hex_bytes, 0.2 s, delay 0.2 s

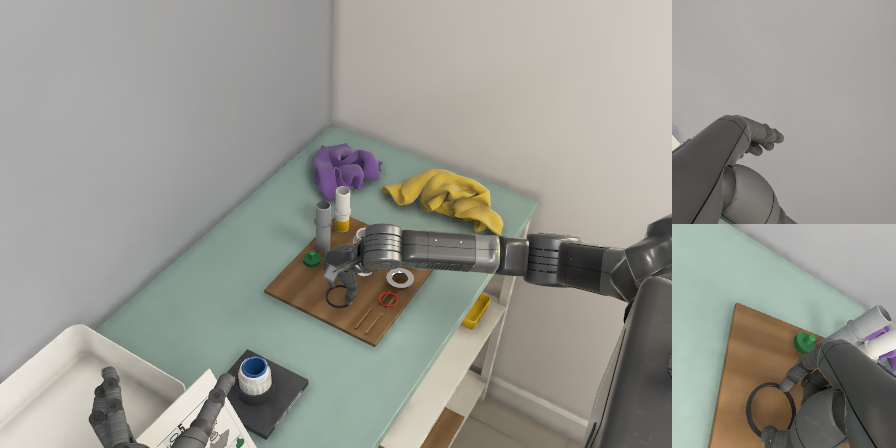R 28 1094 1029, 0 100 0, -58 0 82, 25, tips 15 20 124, 15 74 125, 6 45 63, -10 42 56, -22 42 51. L -160 621 453, 2 -17 98, 100 1 -2, 96, tips 15 12 123, 21 -106 124, 4 -106 125, -13 -107 122, -28 -104 102. Base. Camera 1142, 1 66 75, 100 -2 0

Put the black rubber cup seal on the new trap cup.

A167627047FF8027AAE51800800800800800800800800800800800800800800800800800800800800800000800800800800800800800800800800800800800800800800800800
